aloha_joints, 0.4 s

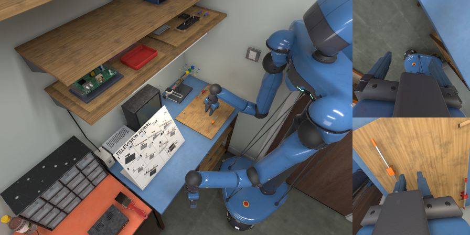R joints 18 -10 128 0 -112 -58, 359 -310 80, 10 -4 -99, 64 -77 9, 30. L joints 6 17 96 0 -113 -6, 528 261 76, 0 0 -100, 0 -100 0, 94. Torso joints 683. Base. Camera 581 631 1196, 1 -63 -77, -100 4 -4
[0.099, 0.299, 1.668, -0.001, -1.966, -0.100, 1.00, 0.322, -0.173, 2.242, -0.007, -1.961, -1.020, 0.32, 0.683, 0.000, 0.000, 0.000]

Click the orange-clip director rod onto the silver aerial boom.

[0.099, 0.300, 1.667, -0.001, -1.965, -0.100, 1.00, 0.191, -0.236, 2.244, -0.004, -1.972, -1.048, 0.32, 0.683, 0.000, 0.000, 0.000]
